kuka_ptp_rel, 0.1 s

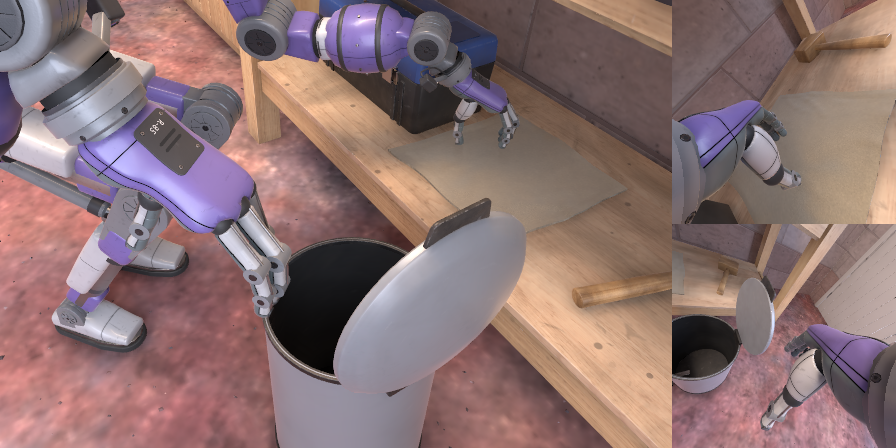R joints 27 60 50 134 72 -99 20, 435 -395 618, -10 0 -99, 99 -3 -10, 96, tips 15 -12 123, 21 106 124, 4 106 125, -13 107 122. L joints 60 15 -3 86 8 -57 8, 661 277 322, 7 5 -100, -99 -9 -8, 63, tips 15 -8 125, 21 -85 126, 4 -86 125, -12 -86 122. Torso joints 23. Camera 611 -690 962, -17 71 -68, 97 24 1

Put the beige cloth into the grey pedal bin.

R: PTP_REL {A1 -0.01, A2 -0.02, A3 0.06, A4 0.03, A5 0.01, A6 -0.04, A7 0.00}
L: PTP_REL {A1 2.81, A2 -1.01, A3 0.35, A4 -5.13, A5 -1.69, A6 1.35, A7 1.65}
L: GRIP(62.6)
